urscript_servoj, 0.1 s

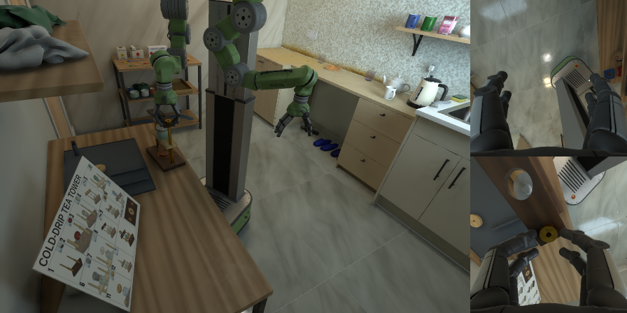R joints -34 -38 84 61 128 138 31, 367 -4 257, 0 0 -100, -66 75 0, 36, tips 18 -26 147, 18 26 147, -18 26 147, -18 -26 146. L joints 96 -55 79 82 50 -135 87, 53 464 236, 0 0 -100, 67 -74 0, 126, tips 18 74 147, 18 -74 147, -18 -74 147, -18 74 147. Torso joints 837. Base. Camera 1074 766 791, -71 -42 -57, -54 84 7
servoj([-0.5931, -0.6564, 1.4666, 1.0679, 2.2295, 2.4007, 0.5338]) # right
rq_move(182) # right
set_thumb([0.018, -0.026, 0.147]) # right
set_index([0.018, 0.026, 0.147]) # right
set_middle([-0.018, 0.026, 0.147]) # right
set_ring([-0.018, -0.026, 0.146]) # right
servoj([1.6740, -0.9599, 1.3833, 1.4272, 0.8746, -2.3507, 1.5105]) # left
rq_move(0) # left
set_thumb([0.018, 0.074, 0.147]) # left
set_index([0.018, -0.074, 0.147]) # left
set_middle([-0.018, -0.074, 0.147]) # left
set_ring([-0.018, 0.074, 0.147]) # left
set_torso([0.837])
set_base([0.000, 0.000, 0.0000])

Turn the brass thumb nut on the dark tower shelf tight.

servoj([-0.6173, -0.6744, 1.4722, 1.0779, 2.2336, 2.3942, 0.0639]) # right
rq_move(181) # right
